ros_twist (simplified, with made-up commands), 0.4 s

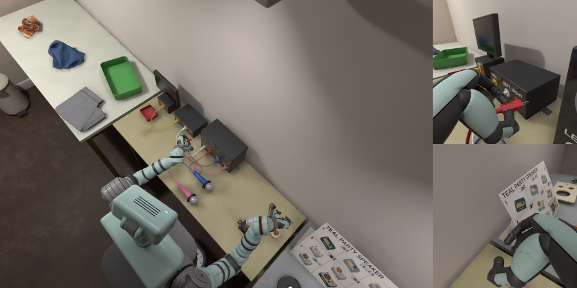R 534 -296 293, 66 30 -69, 26 -95 -17, 13, tips 14 21 90, 14 58 92, 5 36 63. L 519 377 115, 69 -3 -73, -20 -97 -15, 3, tips 14 -26 91, 16 -45 93, 5 -38 52. Base. Camera 73 -238 1464, 36 31 -88, 73 -68 6

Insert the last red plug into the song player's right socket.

right_twist: {linear: {x: 0.000, y: 0.001, z: 0.000}, angular: {x: 0.00, y: 0.00, z: 0.00}}
right_gripper: {position: 0.014}
right_thumb: {thumb_x: 0.000, thumb_y: 0.000, thumb_z: 0.000}
right_index: {index_x: 0.000, index_y: 0.000, index_z: 0.000}
right_middle: {middle_x: 0.000, middle_y: 0.000, middle_z: 0.000}
left_twist: {linear: {x: 0.013, y: 0.154, z: -0.140}, angular: {x: 0.07, y: 0.00, z: 0.49}}
left_gripper: {position: 0.000}
left_thumb: {thumb_x: 0.000, thumb_y: 0.000, thumb_z: 0.000}
left_index: {index_x: 0.000, index_y: 0.000, index_z: 0.000}
left_middle: {middle_x: 0.000, middle_y: 0.000, middle_z: 0.000}
cmd_vel: {linear: {x: 0.000, y: 0.000}, angular: {z: 0.000}}
